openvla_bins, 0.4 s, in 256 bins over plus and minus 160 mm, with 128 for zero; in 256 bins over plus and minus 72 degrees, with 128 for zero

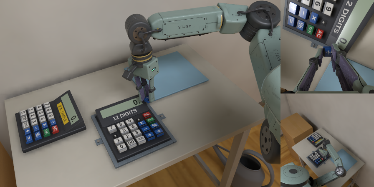R 26 6 910, 14 78 61, -74 -33 58, 20. Base. Camera 1510, -4 -74 -67

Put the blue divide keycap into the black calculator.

104 164 105 126 154 148 31 128 128 128
